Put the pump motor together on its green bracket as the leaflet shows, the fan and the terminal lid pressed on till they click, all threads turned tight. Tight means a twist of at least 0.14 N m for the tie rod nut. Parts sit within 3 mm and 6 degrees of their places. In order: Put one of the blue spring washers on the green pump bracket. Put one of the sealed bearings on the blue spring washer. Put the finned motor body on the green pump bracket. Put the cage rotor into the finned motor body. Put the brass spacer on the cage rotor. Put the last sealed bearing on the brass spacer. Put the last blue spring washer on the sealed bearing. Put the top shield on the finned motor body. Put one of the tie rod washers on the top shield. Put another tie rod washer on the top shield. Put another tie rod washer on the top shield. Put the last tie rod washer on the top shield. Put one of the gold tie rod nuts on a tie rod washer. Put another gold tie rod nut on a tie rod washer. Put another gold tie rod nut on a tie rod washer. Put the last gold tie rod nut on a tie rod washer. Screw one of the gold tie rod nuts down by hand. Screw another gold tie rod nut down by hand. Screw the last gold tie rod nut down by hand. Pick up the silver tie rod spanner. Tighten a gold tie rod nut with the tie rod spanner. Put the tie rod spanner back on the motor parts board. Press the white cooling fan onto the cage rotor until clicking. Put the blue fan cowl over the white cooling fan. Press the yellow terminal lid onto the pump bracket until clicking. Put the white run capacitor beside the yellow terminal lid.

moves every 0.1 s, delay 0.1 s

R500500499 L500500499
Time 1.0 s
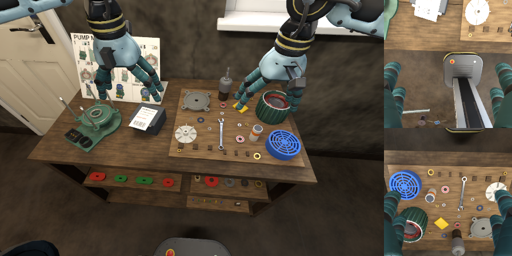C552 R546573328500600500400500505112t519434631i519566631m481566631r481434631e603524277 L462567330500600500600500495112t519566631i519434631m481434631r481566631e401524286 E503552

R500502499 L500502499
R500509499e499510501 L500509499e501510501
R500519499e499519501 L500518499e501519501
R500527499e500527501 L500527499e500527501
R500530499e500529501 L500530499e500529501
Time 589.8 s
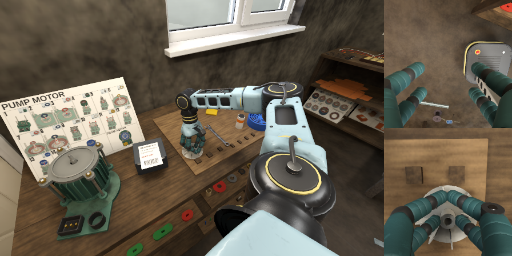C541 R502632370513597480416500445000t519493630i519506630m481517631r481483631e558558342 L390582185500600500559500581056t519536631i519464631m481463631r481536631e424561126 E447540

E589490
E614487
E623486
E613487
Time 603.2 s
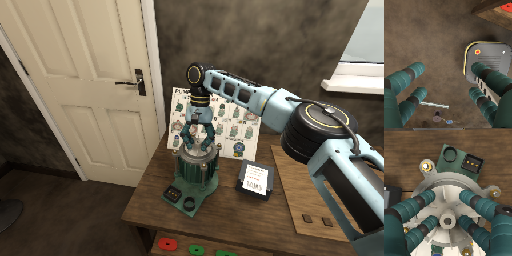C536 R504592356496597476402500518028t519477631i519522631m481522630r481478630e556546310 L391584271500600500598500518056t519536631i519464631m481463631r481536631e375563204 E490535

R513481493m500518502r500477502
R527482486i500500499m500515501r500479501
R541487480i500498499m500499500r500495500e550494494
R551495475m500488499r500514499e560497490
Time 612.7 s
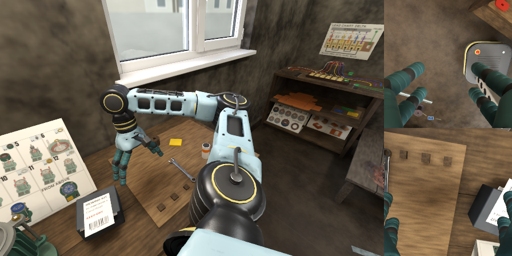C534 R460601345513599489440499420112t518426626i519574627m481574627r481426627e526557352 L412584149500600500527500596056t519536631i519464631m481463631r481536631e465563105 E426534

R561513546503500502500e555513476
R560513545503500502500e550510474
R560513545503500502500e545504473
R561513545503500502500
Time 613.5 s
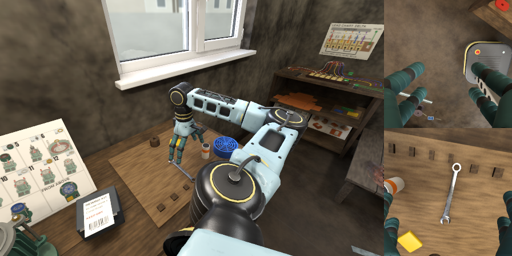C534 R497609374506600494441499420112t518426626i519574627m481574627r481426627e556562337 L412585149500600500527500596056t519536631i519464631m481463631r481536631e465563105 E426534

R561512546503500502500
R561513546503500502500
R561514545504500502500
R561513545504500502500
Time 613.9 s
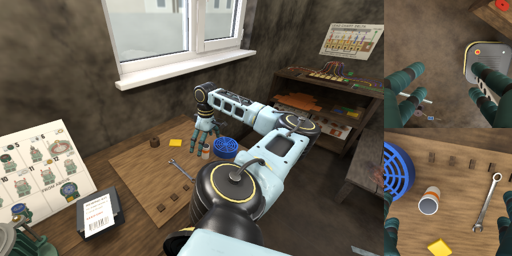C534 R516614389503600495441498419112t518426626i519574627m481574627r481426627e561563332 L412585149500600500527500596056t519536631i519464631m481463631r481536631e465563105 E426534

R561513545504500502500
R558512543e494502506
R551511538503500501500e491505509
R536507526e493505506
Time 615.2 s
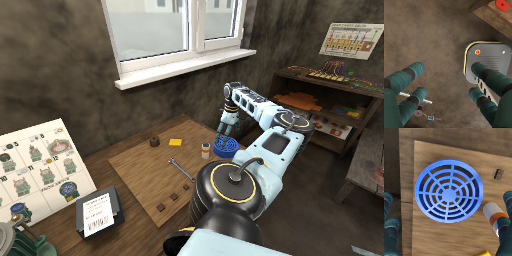C534 R541619408500600500441500419112t518426626i519574627m481574627r481426627e559563334 L412584149500600500527500596056t519536631i519464631m481463631r481536631e465563105 E426534

R498525499
R498530500
R499529500
R500525500
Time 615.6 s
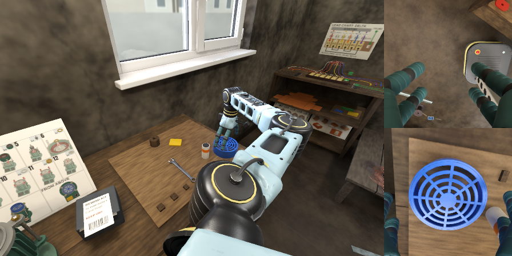C534 R540625408500600500441500419112t518426626i519574627m481574627r481426627e559564334 L412584149500600500527500596056t519536631i519464631m481463631r481536631e465563105 E426534

R500518499
R500513499
hold
hold
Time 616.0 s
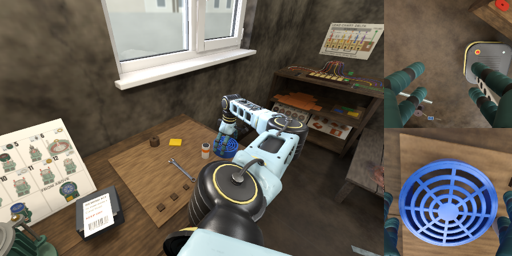C534 R540632408500600500441500419112t518426626i519574627m481574627r481426627e558566335 L412584149500600500527500596056t519536631i519464631m481463631r481536631e465563105 E426534

hold
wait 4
R499499499
hold
hold
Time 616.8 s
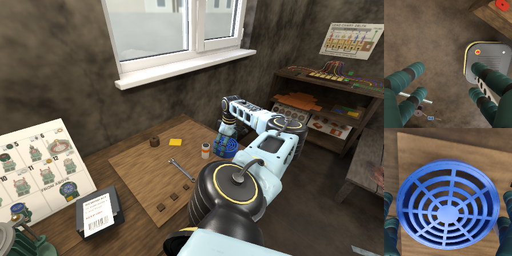C534 R540633408500600500441500419112t518426626i519574627m481574627r481426627e558566335 L412584149500600500527500596056t519536631i519464631m481463631r481536631e465563105 E426534

R500500499
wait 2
Rt500503502i500494503m500494503r500506503
hold
Rt500503502i500495503m500495503r500505503
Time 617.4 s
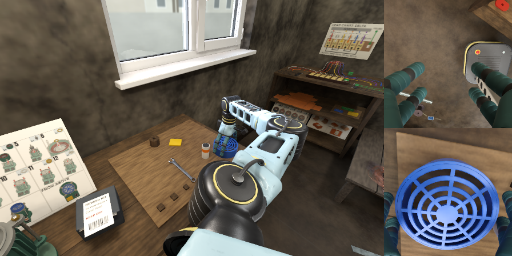C534 R540633408500600500441500419112t518428627i519572628m481571628r481428628e558566335 L412584149500600500527500596056t519536631i519464631m481463631r481536631e465563105 E426534

Rt500503502i500496502m500496502r500504502
Rt500503502i500496502m500496502r500504502
Rt500504502i500496501m500496501r500504501
Rt500504502i500499500m500496501r500499500
Rt500502501i500497501m500494502r500504501
Rt500508503i500486505m500484505r500515505
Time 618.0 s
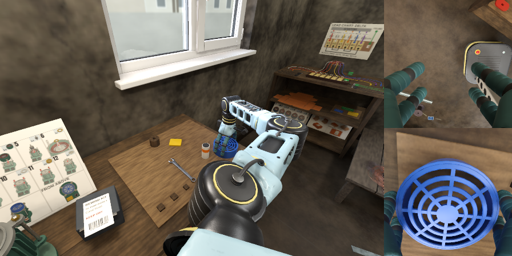C534 R540633408500600500441500419112t518432630i519567630m481566631r481432630e558566335 L412584149500600500527500596056t519536631i519464631m481463631r481536631e465563105 E426534

Rt500515504i500475506m500474506r500527506
Rt500518505i500473506m500471506r500528506
Rt500517504m500472505r500528506
hold
Ri500474505
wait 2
E506500
E527500
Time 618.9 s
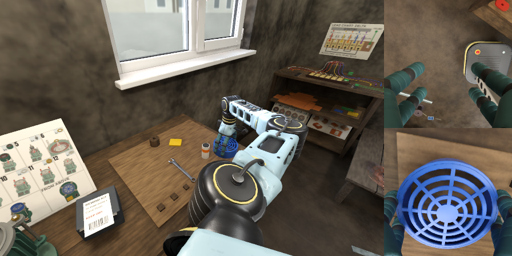C534 R540633408500600500441500419112t519435631i519564631m481563632r481435631e558566335 L412584149500600500527500596056t519536631i519464631m481463631r481536631e465563105 E426534

E558501
E592501
E621501
E639501
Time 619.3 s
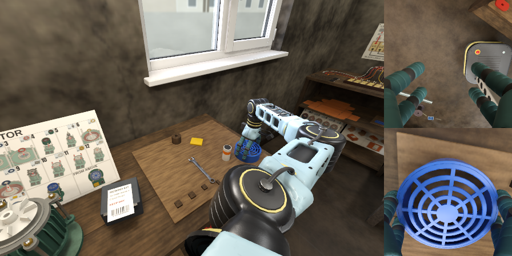C535 R575633397500600500426500433112t519435631i519564631m481563632r481435631e578566321 L398584168500600500546500589056t519536631i519464631m481463631r481536631e441563114 E438534

E645501
E639500
E621500
E592500
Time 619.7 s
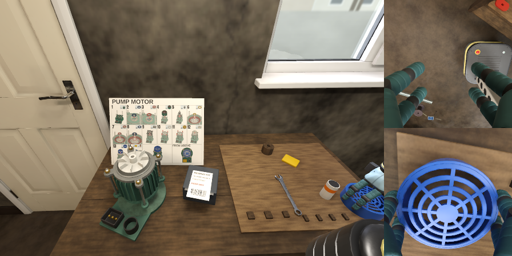C535 R658633324500600500401500487112t519435631i519564631m481563632r481435631e618566260 L382584236500600500588500547056t519536631i519464631m481463631r481536631e387563168 E472535

E557500
hold
hold
hold
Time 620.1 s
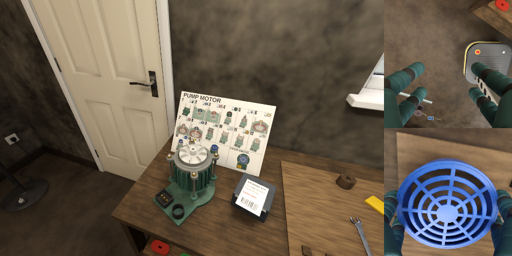C535 R680633269500600500402500519112t519435631i519564631m481563632r481435631e622566221 L391584273500600500599500517056t519536631i519464631m481463631r481536631e374563207 E491535

hold
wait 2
R500495500
R499489500
R498477500
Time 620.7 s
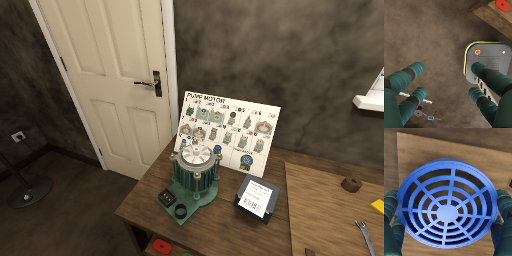C535 R681633267500600500402500520112t519435631i519564631m481563632r481435631e622566220 L391584274500600500599500516056t519536631i519464631m481463631r481536631e374563208 E491535

R495466502
R488456505
R479451509e497493490
R467451515500501500500e496493488
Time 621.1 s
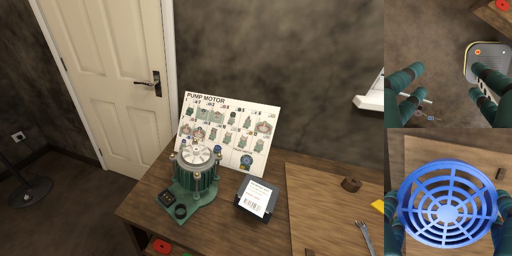C535 R679622268500600500402500520112t519435631i519564631m481563632r481435631e621564218 L391584274500600500599500516056t519536631i519464631m481463631r481536631e374563208 E491535

R457456521500502500500
R446465526
R439474529500502501500
R435481531500503501500
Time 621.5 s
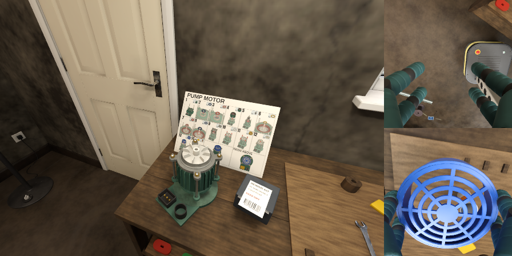C535 R665609275501600500402501521112t519435631i519564631m481563632r481435631e620562214 L391584274500600500599500516056t519536631i519464631m481463631r481536631e374563208 E491535

R433485532e501503503
R432486533500503501500e503500506
R432487533e505493510
R432487533500503502500e508488516
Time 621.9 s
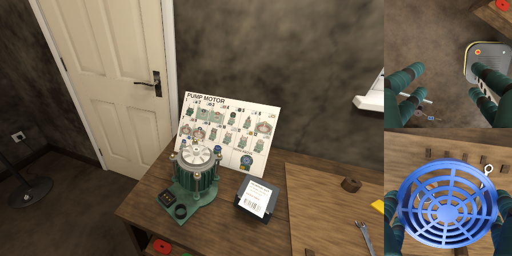C535 R645604285502600500403502525112t519435631i519564631m481563632r481435631e620561213 L391584274500600500599500516056t519536631i519464631m481463631r481536631e374563208 E491535

R431487533500503502500e509490523
R431488533500503502500t499516504i501474505m501472505r501528505e511494529
R431488533e511497535
R432488533500502501500e511498541
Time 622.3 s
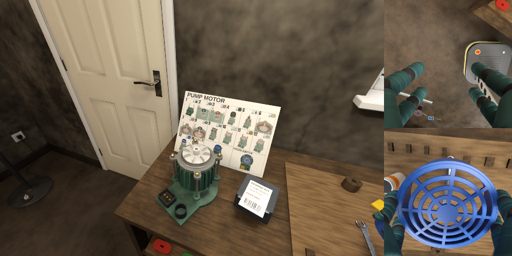C535 R623599295501600500404501528112t519435631i519564631m481563632r481435631e622558219 L391584274500600500599500516056t519536631i519464631m481463631r481536631e374563208 E491535

R432487532500503501500
R432487533501503501500i501474505m501472505r501527505
R432487532501503501500
R431487532501503502500
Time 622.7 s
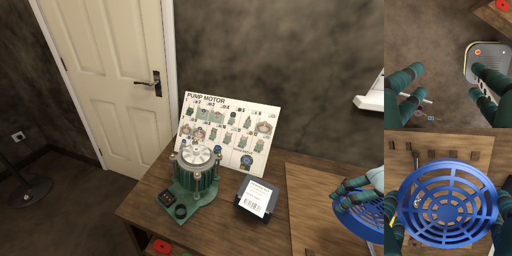C535 R602596306501600500405501531112t519435631i519564631m481563632r481435631e626557233 L391584274500600500599500516056t519536631i519464631m481463631r481536631e374563208 E491535

R431487532
R431487533500503502500i501474505m501472505r501527505
R432487533i501474505m501472505r501527505
R431487532500503501500i501474505m501472505r501527505e476494571
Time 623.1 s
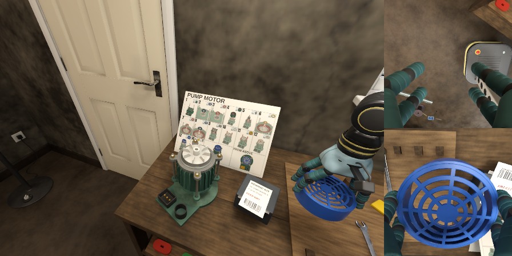C535 R581592316501600500406501534112t519435631i519564631m481563632r481435631e625556254 L391584274500600500599500516056t519536631i519464631m481463631r481536631e374563208 E491535

R431487532i501474505m501472505r501527505e470489568
R431487532501503501500i501474505m501472505r501527505e464487565
R432487532501503500500i501474505m501472505r501527505e458487562
R432487532501503500500t499516504i501474505m501472505r501527505
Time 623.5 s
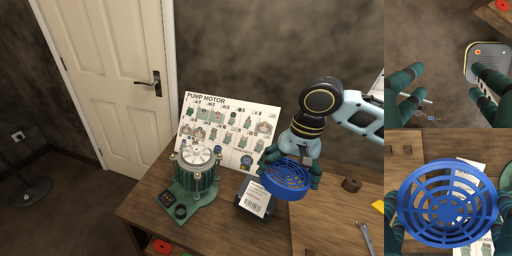C535 R559588326500600499407501536112t519435631i519564631m481563632r481435631e616553276 L391584274500600500599500516056t519536631i519464631m481463631r481536631e374563207 E491535

R432487532501503501500i501474505m501472505r501527505
R432487532501503501500i501474505m501472505r501527505
R432487532i501474505m501472505r501527505
R432487532501503501500i501474505m501472505r501527505
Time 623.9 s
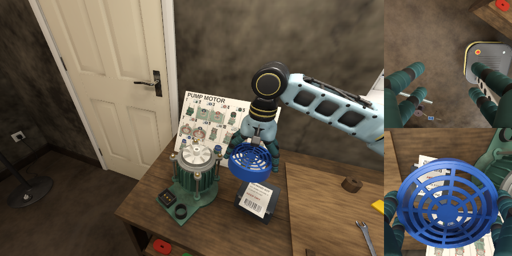C535 R538584337501600499408501539112t518435631i519564631m481563632r481435631e601549294 L391584274500600500599500516056t519536631i519464631m481463631r481536631e374563207 E491535

R432489532i501474505m501472505r501527505
R433493531502503501500i501474505m501473505r501527505
R437497529502503500500i501474505m501473505r501527505
R446500525i501474505m501473505r501527505e440492512
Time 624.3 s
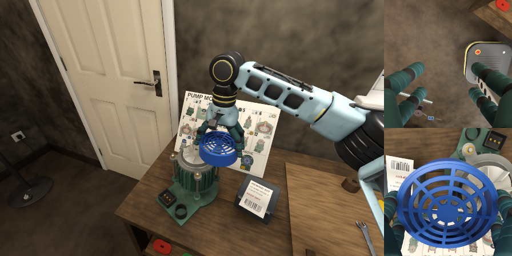C535 R517581347500600498409501542112t518435631i519564631m481563632r481435631e580546305 L392584274500600500599500516056t519536631i519464631m481463631r481536631e374563207 E491535

R457502520502502500500i501474505m501472505r501527505
R473502513i501474505m501472505r501527505
R486500507i501474505m501473505r501527505
Ri501474505m501473505r501527505
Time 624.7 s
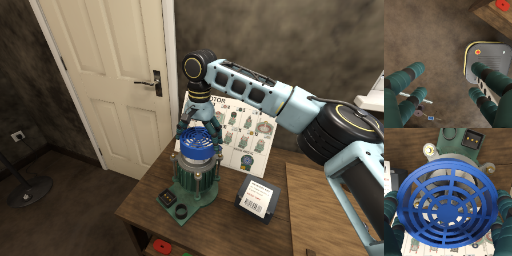C535 R504581353501600499410501544112t518435631i519564631m481563632r481435631e563544308 L392584274500600500599500516056t519536631i519464631m481463631r481536631e375563207 E491535

R499499500501500501500i501474505m501473505r501527505
Ri501474505m501473505r501527505
Ri501474505m501473505r501527505
Ri501474505m501473505r501527505
Ri501474505m501473505r501528505
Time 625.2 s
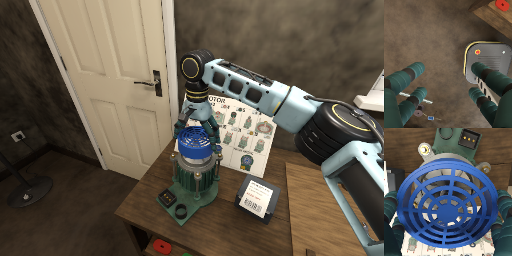C535 R503581354500600500410500544112t518435631i519564631m481563632r481435631e562544308 L392584274500600500599500516056t519536631i519464631m481463631r481536631e374563207 E491535

R502500499i501474505m501473505r501528505
R503499499i501474505m501473505r501527505
Ri501474505m501473505r501527505
R502499499i501474505m501473505r501527505
Ri501474505m501473505r501528505
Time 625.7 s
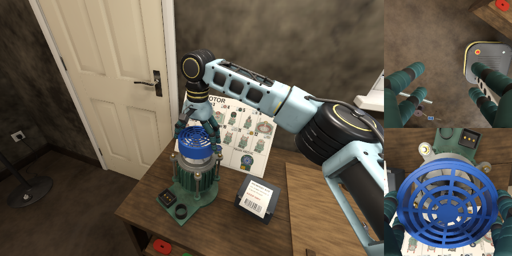C535 R503581354500600500410500544112t518435631i519564631m481563632r481435631e562544308 L392584274500600500599500516056t519536631i519464631m481463631r481536631e374563207 E491535

Ri501474505m501473505r501528505
Ri501474505m501473505r501528505
Ri501474505m501473505r501527505
R502502499i501474505m501473505r501528505
R502506499i501474505m501473505r501528505
R502511498i501474505m501473505r501528505
R501514498i501474505m501473505r501528505
R501515499i501474505m501473505r501528505
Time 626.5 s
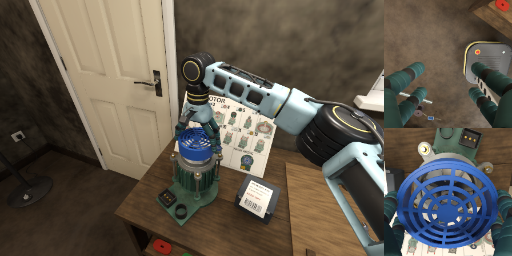C535 R503584354500600500410500544112t518435631i519564631m481563632r481435631e563545308 L392584274500600500599500516056t519536631i519464631m481463631r481536631e374563207 E491535

R501516499i501474505m501473505r501528505
R502516499i501474505m501473505r501528505
R502515499i501474505m501473505r501528505
R501514499i501474505m501473505r501528505
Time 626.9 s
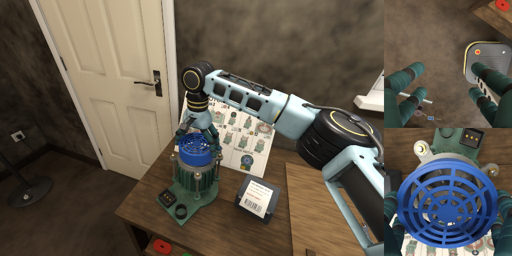C535 R503588354500600500410500544112t518435631i519564631m481563632r481435631e564548308 L392584274500600500599500516056t519536631i519464631m481463631r481536631e375563207 E491535

R501512499i501474505m501473505r501528505
R501508499i501474505m501473505r501528505
R501505499i501474505m501473505r501528505
Ri501474505m501473505r501528505
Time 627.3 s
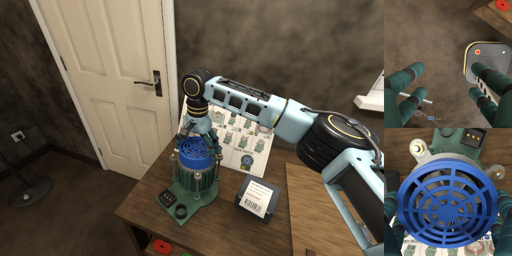C535 R503593354500600500410500544112t518435631i519564631m481563632r481435631e564550309 L392584274500600500599500516056t519536631i519464631m481463631r481536631e374563207 E491535

Ri501474505m501473505r501528505
Ri501474505m501473505r501528505
Ri501474505m501473505r501528505
Ri501474505m501473505r501528505
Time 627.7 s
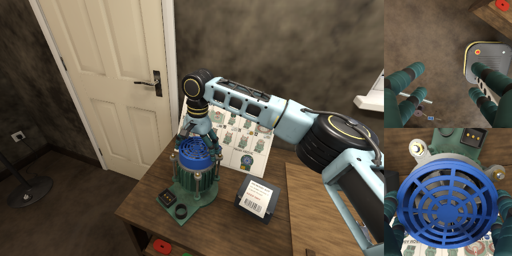C535 R503593354500600500410500544112t518435631i519564631m481563632r481435631e564550309 L392584274500600500599500516056t519536631i519464631m481463631r481536631e374563207 E491535

Ri501474505m501473505r501528505
Ri501474505m501473505r501528505
Rt499509503i501484504m501484504r501516504
Rt500502501i500497501m500497501r500503501
Rt500498500i500502500m500502500r500498500
Rt500497499i500504499m500503499r500497499
Rt500494497i500506497m500506497r500494497
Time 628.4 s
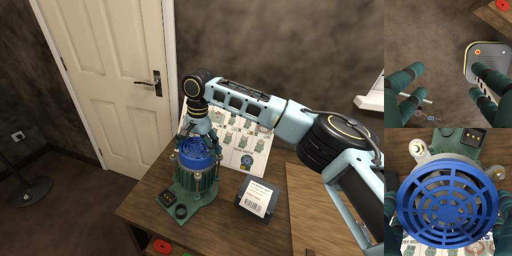C535 R503593354500600500410500544112t519432630i519567631m481566631r481433630e564550309 L392584274500600500599500516056t519536631i519464631m481463631r481536631e374563207 E491535

Rt500494497i500506496m500507496r500494497
Rt500497498i500503498m500505497r500496498
Rm500502499r500499499
Rt500501500
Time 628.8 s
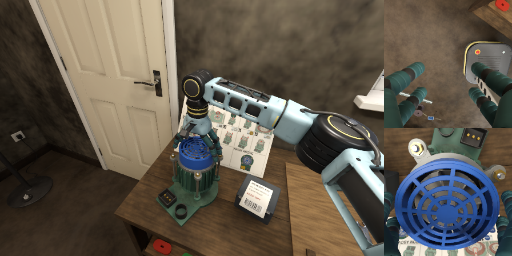C535 R503593354500600500410500544112t519427627i519572628m481572628r481428628e564550309 L392584274500600500599500516056t519536631i519464631m481463631r481536631e374563207 E491535

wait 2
R504487498
R509476496
R523471492e518485496
R538474488
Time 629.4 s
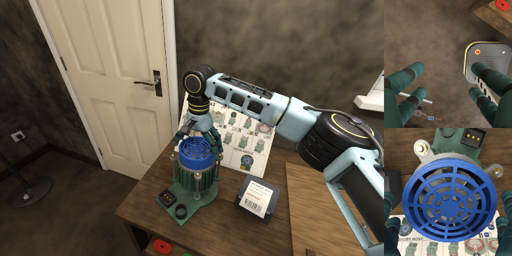C535 R505589353500600500410500544112t519428627i519572628m481572628r481428627e565549308 L392584274500600500599500516056t519536631i519464631m481463631r481536631e375563207 E491535

R553482484
R564490481
R570498479
R572503478
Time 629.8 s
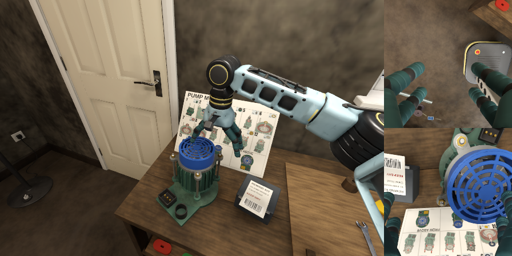C535 R521584349500600501410499544112t519428627i519572628m481572628r481428627e579547305 L392584274500600500599500516056t519536631i519464631m481463631r481536631e374563207 E491535

R572506477
R573508477
R573510477e552507459
R573511477
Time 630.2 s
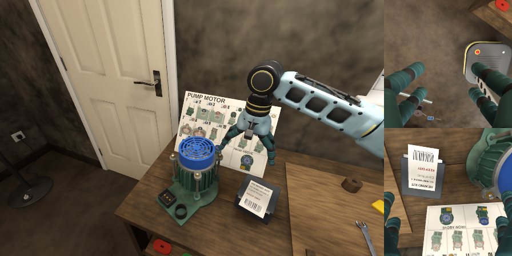C535 R540585343499600501410499544112t519428627i519572628m481572628r481428627e598550296 L391584274500600500599500516056t519536631i519464631m481463631r481536631e374563207 E491535

R572512477
R572512477
R572512477
R571512478
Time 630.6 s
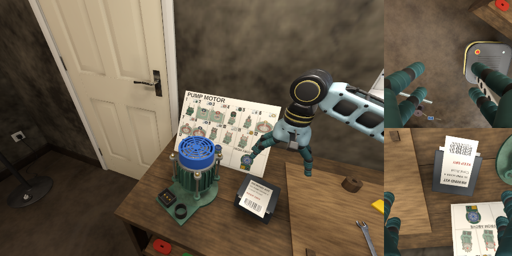C535 R565589336499600501410499544112t519428627i519572628m481572628r481428627e613552281 L391584274500600500599500516056t519536631i519464631m481463631r481536631e374563208 E491535

R568511479
R560510481
R542507486
hold
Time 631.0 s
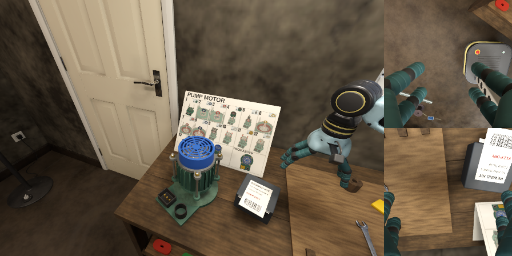C535 R586592330499600500410499544112t519428627i519572628m481572628r481428627e621555266 L391584274500600500599500516056t519536631i519464631m481463631r481536631e374563208 E491535

R510501496
hold
hold
hold
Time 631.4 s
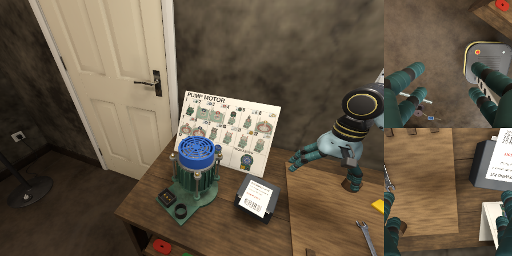C535 R590593329500600500410500544112t519428627i519572628m481572628r481428627e623555262 L391584274500600500599500516056t519536631i519464631m481463631r481536631e374563208 E491535

hold
Rt500501501i500499501m500499501r500501501
Rt500503502i500497502m500497502r500503502
Rt500505503i500495503m500495503r500505503
Rt500505503m500495503r500505503
Ri500497502
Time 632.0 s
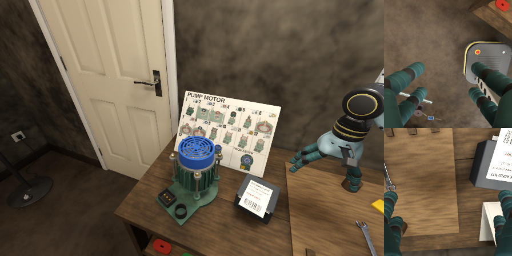C535 R590593329500600500410500544112t519432630i519569630m481569630r481431630e623555262 L391584274500600500599500516056t519536631i519464631m481463631r481536631e374563208 E491535

Ri500498501m500498501
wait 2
Rt500506500i500494500m500494500r500506500
Rt500512500i500488500m500488500r500512500
R500499499t500511500r500511500
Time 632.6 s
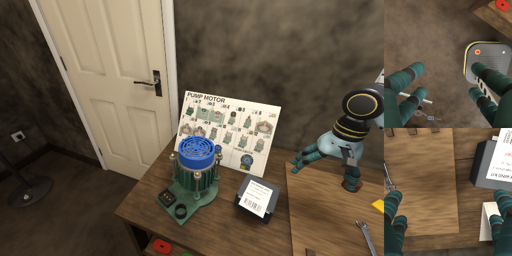C535 R590593329500600500410500544109t519438631i519563632m481563632r481437631e623555262 L391584274500600500599500516056t519536631i519464631m481463631r481536631e374563208 E491535

Rt500511499i500490499m500490499r500511499
Rt500511499i500490499m500490499r500511499
Rt500504500i500490500m500490500r500510500
Rt500505500i500495500m500495500r500505500
